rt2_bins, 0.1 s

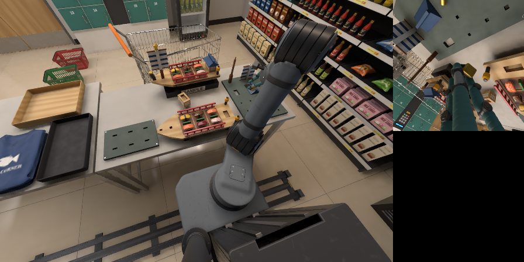R 517 -337 196, 58 0 -81, -81 -8 -58, 25. Base. Camera 6 148 726, 50 -16 -85, -30 -95 0

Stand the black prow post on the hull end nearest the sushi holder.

0 128 128 128 128 128 128 255 128 130 128
